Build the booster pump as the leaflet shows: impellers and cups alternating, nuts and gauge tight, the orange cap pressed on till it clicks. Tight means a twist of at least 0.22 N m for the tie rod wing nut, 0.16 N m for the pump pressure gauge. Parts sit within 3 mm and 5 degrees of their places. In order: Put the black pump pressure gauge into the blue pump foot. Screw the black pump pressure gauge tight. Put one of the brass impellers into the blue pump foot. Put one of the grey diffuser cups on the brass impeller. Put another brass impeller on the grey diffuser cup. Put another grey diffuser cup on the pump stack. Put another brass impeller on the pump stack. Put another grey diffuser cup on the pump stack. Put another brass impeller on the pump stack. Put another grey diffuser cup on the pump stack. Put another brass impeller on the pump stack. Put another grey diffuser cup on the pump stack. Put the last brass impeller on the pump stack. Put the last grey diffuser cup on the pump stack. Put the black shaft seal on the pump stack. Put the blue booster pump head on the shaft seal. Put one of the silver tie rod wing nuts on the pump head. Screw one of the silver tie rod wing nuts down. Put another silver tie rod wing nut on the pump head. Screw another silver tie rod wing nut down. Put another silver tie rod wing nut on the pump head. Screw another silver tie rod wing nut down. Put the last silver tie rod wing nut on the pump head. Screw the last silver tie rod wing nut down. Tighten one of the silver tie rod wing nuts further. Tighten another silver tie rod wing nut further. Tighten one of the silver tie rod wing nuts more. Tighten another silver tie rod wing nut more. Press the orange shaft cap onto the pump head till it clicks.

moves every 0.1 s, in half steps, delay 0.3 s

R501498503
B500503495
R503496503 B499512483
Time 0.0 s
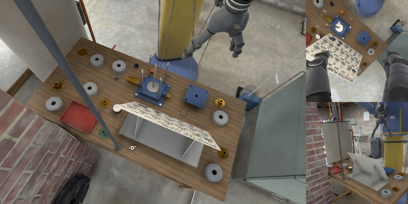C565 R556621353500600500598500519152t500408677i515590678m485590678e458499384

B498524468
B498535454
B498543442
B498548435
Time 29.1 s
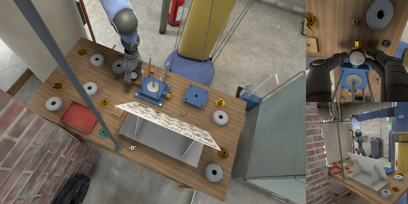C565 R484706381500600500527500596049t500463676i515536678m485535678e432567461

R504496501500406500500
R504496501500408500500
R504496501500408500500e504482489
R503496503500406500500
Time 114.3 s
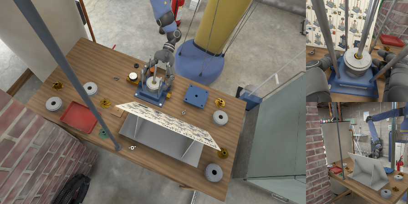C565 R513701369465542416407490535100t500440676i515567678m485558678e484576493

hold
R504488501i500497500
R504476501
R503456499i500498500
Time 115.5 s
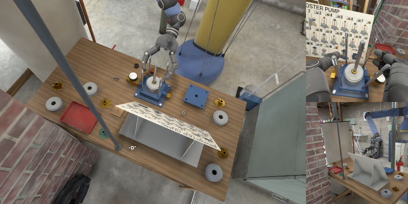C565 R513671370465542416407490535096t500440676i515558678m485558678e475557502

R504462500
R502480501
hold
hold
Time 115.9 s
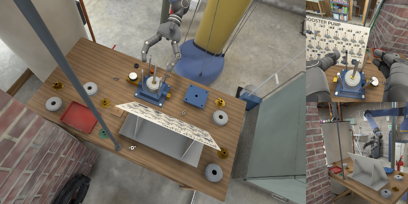C565 R513659369465542416407490535096t500440676i515559678m485558678e472552506

R503492499t500502500i500497500m500497500
R500484500t500511500i500489500m500489500
R489476496t500512500i500488500m500488500
R471472491501498503500t500510500i500488500m500488500
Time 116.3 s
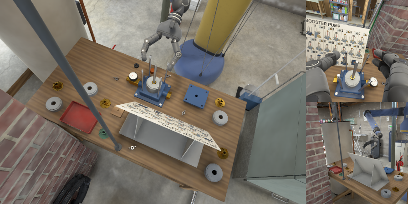C565 R513657369465542417407490535096t500440676i515559678m485558678e472551507

R450472485502498505500t500511500i500488500m500488500
R431474480502498505500t500511500i500488500m500488500
R410482472502498505500t500512500i500488500m500488500
R396492469502498507500t500512500i500488500m500488500
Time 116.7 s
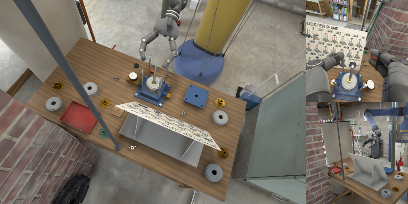C565 R508653368465542416407489534070t500452676i515545678m485545678e470549509

R396506469502496507500t500512500i500488500m500488500
R404522472502496507500t500503500i500498500m500498500
R416542475502496507500t500512497i500491498m500490498
R425562478502496507500t500502500i500498500m500498500
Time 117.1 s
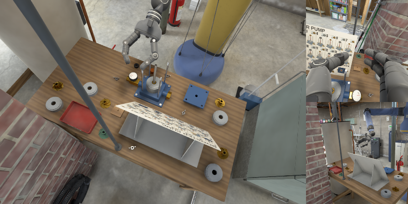C565 R486651361464542417407484532040t500467677i515531678m485530678e469545512

R437580480502498507500t500511497i500491498m500490498
R446596484502498507500t500499502i500500501m500500501
R452602486502498507500t500505499i500496499m500496499
R453604489502498507500t500496502i500502501m500503501
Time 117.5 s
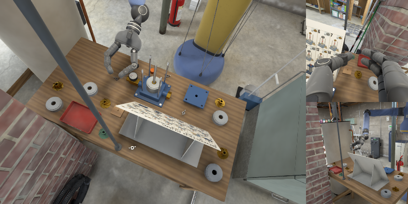C565 R468662356465541416407479529025t500476676i515524677m485523678e469549511

R453604489502496507500t500497501
R457598490502496507500m500503501
R465582491502498507500
R472564494502500507500
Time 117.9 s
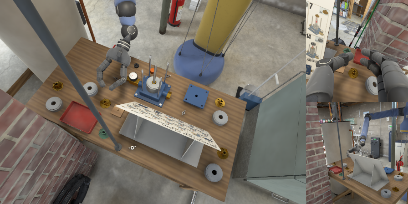C565 R456685352465541416407474527021t500477676i515522677m485521677e474565504

R484542496
R493524497
R500510500
hold
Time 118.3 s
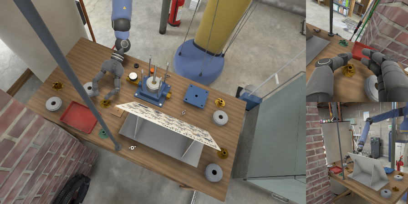C565 R447702350464541416408470524025t500475677i515523678m485523678e481581498

hold
hold
R503504499
R503512499
R506526500
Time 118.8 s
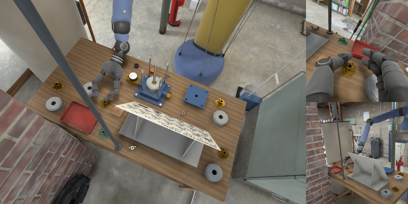C565 R447704349464541416408469525025t500475677i515523678m485523678e482585497

R506536500
R504542500
R506542500
R507528498
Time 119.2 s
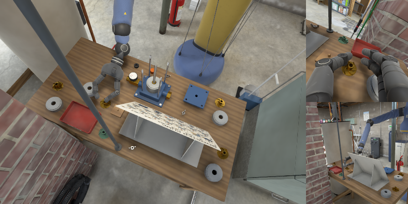C565 R447708349464541416408470525025t500475677i515523678m485523678e484588496

R504516500
R502504501
hold
hold
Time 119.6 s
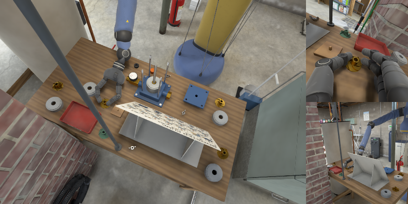C565 R448717349464541416408470525025t500475677i515523678m485523678e489596494

hold
R504498501
R503496503502500501500t500499500
R503494503
Rt500498500
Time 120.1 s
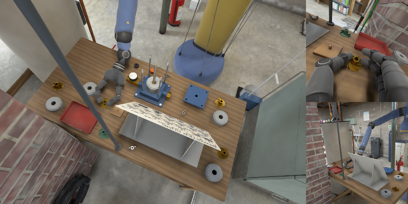C565 R448718348464540416408470525024t500476676i515523678m485523678e489598494

R504494501
hold
hold
Rt500501500
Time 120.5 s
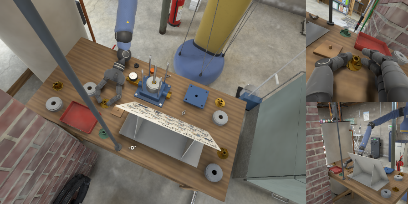C565 R448718349464541416408469525025t500475676i515523678m485523678e489597494

hold
hold
hold
R502494501
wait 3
Rt500507500m500492500
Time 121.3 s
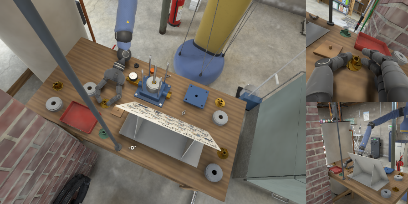C565 R448717349464541416408469525025t500475676i515523678m485523678e489596494

hold
Rm500493500
Rt500503500m500496500
Rt500504500m500494499
Rt500505500m500492498
Rt500505499m500490497
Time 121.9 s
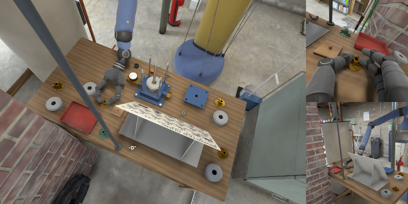C565 R448717349464541416408469525016t500481677i515523678m485517679e489596494

Rt500506498m500489496
Rt500506497m500488495
Rt500506496m500487494
hold
R504496501
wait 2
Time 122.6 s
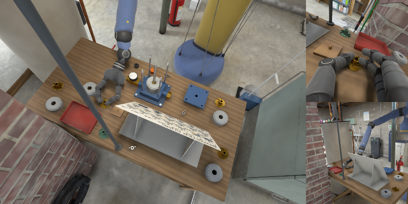C565 R448717349464541416408469525015t500481677i515523678m485515678e489596494

R504488501
R504476501
R508456501500502500500
R516440504503506499500
R528418506505510498500
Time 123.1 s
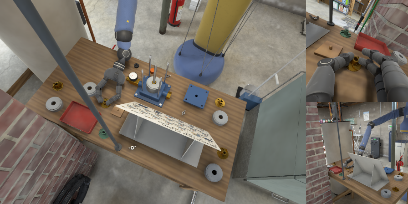C565 R448716349464541416408469525015t500481676i515523678m485514678e488596494

R536400507506514496500
R545390511508520497500
R553386512508524497500
R555382512507528498500
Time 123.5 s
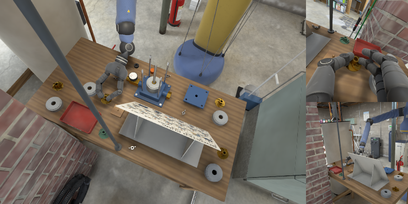C565 R451702350459543419409470529015t500481676i515523678m485514678e482583496

R557384513507528498500
R557388513506528500500
R559392514506530502500
R567412515504530501500
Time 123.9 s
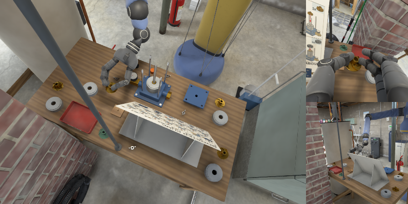C565 R462678353447548430415470544015t500481676i515523678m485514678e477566500

R575430518503528503500
R574454519502524505500e543576461
R570474518500522504500
R568486519500522506500
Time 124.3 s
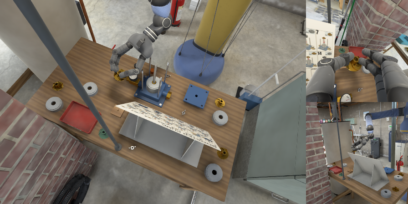C565 R477656358433549445427469561015t500481676i515523678m485514678e479567497

R559490514500518506500e561602457
R543496510500512504500e552610481
R531500508500508504500e542618501
R529502507499506504500e546624515
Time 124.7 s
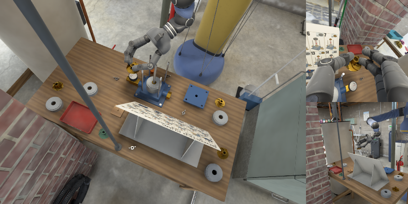C565 R489652361426547453435467569015t500481676i515523678m485514678e486581491

R524504509499508504500e545618521
R524504511500508506500e541586516
R527500512498506506500e532554506
R531498509498504506500e525534501
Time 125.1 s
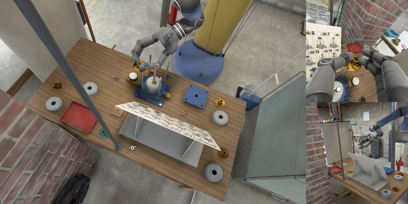C565 R495651362423547457439467572015t500481676i515523678m485514678e497607491

R529498509499504504500e521526501
R527498508499506504500e517520500
R531498509499506504500e517518500
R548498514498508506500e527528502
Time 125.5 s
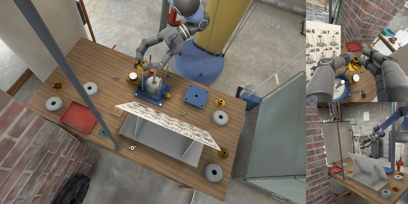C565 R499652364420545460443466575015t500481676i515523678m485514678e506626494

R561500519498512506500e532532501
R554498516498512506500e527522497
R535496509498506506500e515508493
R516498504
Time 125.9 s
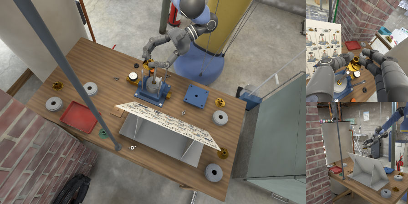C565 R507652367417543464448465578015t500481676i515523678m485514678e513634496

hold
hold
hold
hold
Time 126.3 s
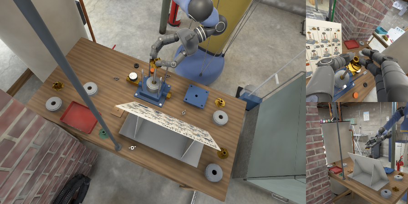C565 R513652369415541468452465581015t500481676i515523678m485514678e518639496

hold
R506498502
R506498500
hold
hold
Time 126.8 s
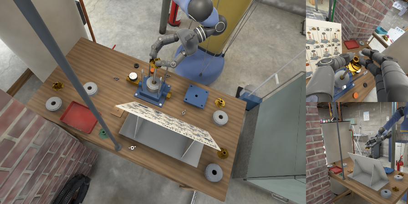C565 R513652369415541468452465581015t500481676i515523678m485514678e518639495

hold
R504500501
R501504503
R501506503501502498500
R502506501
